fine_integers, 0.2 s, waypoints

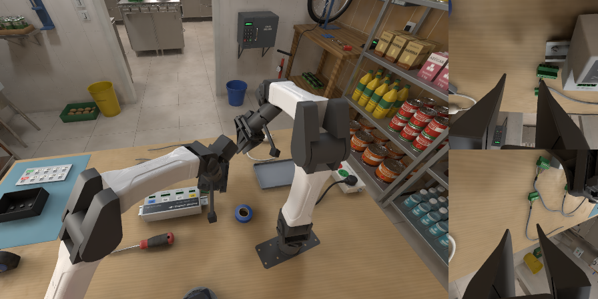R 359 -274 142, 21 56 -80, -19 83 53, 33. L 300 -144 50, 42 -22 -88, 48 88 1, 42. Camera -84 -30 648, 66 -26 -70, -37 -93 0
35919,-27381,14169,-1740,27500,8392,3300,29981,-14378,4996,6677,25779,-1477,4200

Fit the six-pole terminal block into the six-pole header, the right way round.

35918,-27380,14167,-1722,27489,8384,3252,30564,-13991,4720,9397,25263,-1873,3508
